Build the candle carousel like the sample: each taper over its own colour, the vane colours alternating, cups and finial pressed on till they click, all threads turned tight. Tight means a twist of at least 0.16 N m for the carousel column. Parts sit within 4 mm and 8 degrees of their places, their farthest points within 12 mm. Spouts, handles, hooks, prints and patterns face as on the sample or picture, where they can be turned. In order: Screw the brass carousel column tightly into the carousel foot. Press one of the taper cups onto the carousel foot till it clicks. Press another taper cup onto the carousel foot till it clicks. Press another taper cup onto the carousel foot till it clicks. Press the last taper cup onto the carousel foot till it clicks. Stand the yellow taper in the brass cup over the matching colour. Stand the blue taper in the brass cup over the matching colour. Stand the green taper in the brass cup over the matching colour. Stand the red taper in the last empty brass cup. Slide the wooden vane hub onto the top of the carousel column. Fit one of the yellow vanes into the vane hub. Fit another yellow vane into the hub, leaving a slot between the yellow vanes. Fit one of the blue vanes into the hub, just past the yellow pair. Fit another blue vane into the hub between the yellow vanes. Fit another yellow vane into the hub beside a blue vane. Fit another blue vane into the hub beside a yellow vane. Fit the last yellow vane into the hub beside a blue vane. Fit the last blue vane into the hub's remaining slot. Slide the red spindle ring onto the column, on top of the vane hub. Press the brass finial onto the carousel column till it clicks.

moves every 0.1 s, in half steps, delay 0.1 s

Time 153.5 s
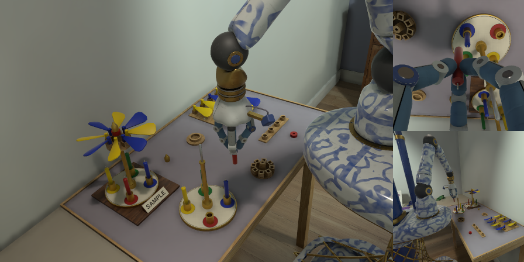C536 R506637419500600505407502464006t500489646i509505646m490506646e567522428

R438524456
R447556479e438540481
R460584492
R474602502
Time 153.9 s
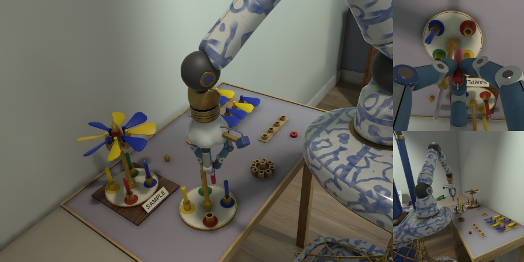C536 R493642407501600506407503465006t500489646i509505646m490506646e554530423

R487598506
R496570507
R502540504
hold
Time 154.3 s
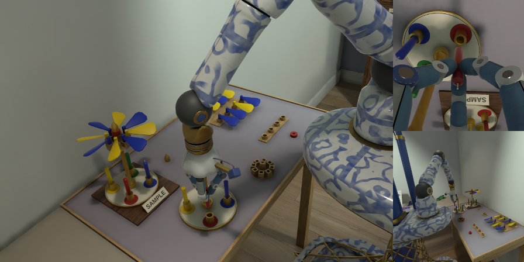C536 R489661408500600506407502465006t500489646i509505646m490506646e542539421

hold
R499500502
hold
R500506500
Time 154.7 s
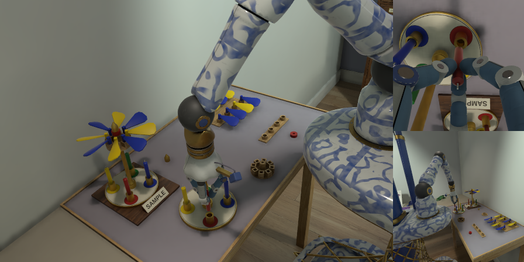C536 R489663408500600506407502464006t500489646i509505646m490506646e542540421

R501518496i484492490m515490490
R501524496
R499520497
R500514500
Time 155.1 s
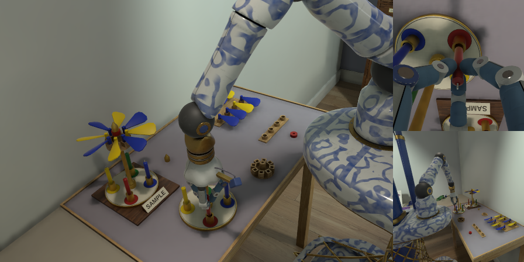C536 R489667407500600506407502464006t500489646i509505646m489506646e540542420

R500512500
R501510503
hold
R500504500
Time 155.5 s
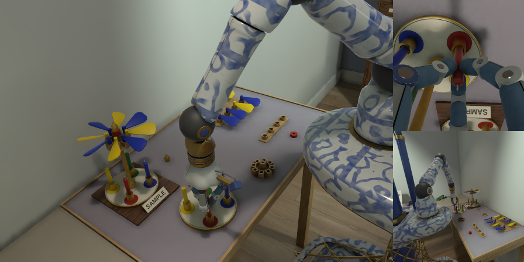C536 R489669407500600506407502464006t500489646i509505645m489506646e539543420

R500504500
hold
R502508501
R502514501
